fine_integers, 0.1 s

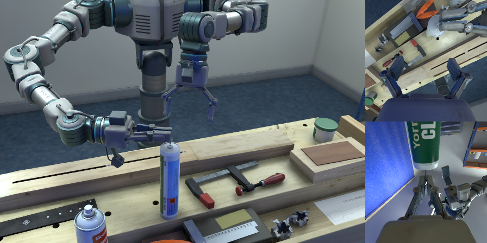R 668 -139 253, 38 92 0, -92 38 1, 3. L 617 -67 258, 22 -13 -97, -50 -87 0, 96. Base. Camera 1361 -336 722, -81 28 -51, 31 95 3
66762,-13896,25287,-9053,13713,9217,299,61693,-6715,25802,29441,-7804,3860,9600,0,0,0

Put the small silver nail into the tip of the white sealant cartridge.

66768,-13883,25096,-9053,13712,9219,11,61685,-6715,25800,29442,-7803,3859,9600,2,-6,0
